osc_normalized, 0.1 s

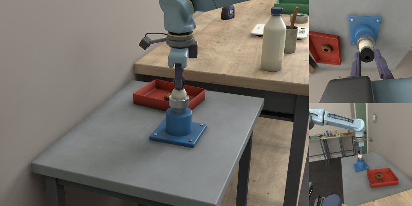R 612 186 151, 0 -1 -100, -25 97 -1, 28. Camera 262 1191 555, 35 -84 -41, -92 -38 -1

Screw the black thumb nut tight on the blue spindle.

[0.000, 0.000, 0.000, 0.000, 0.000, 0.000, -0.22]
